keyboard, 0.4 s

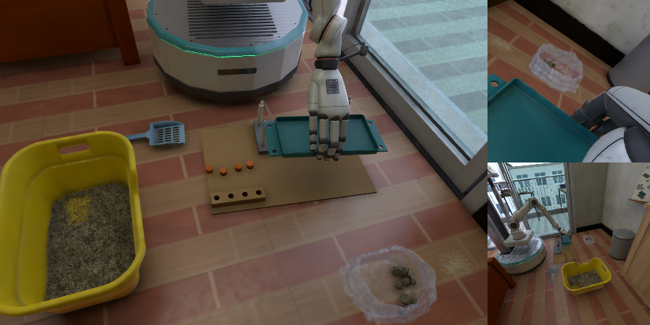R 271 709 682, -1 100 -1, 10 -1 -99, 136, tips 22 -18 173, 30 152 176, 6 149 177, -18 148 173, -40 142 148. Base. Camera 895, 3 78 62, 100 -4 0

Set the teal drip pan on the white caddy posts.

> a8 f1 w72 x4 thumb -2 0 0
